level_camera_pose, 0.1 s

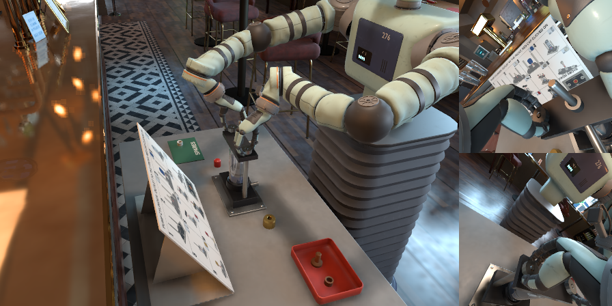R 16 538 932, 0 100 1, 100 0 -6, 25, tips 13 20 105, 20 57 106, 5 58 105. L 55 538 813, 0 100 0, 78 0 63, 26, tips 13 -20 105, 20 -59 105, 5 -57 105. Base. Camera 750, 1 56 83, 100 -1 0
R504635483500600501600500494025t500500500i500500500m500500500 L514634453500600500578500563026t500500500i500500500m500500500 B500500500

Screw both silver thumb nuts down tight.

R504635483500600500599500489008t501514496i499492498m500495498 L514635453500600500581500559008t502481494i499509498m500509497
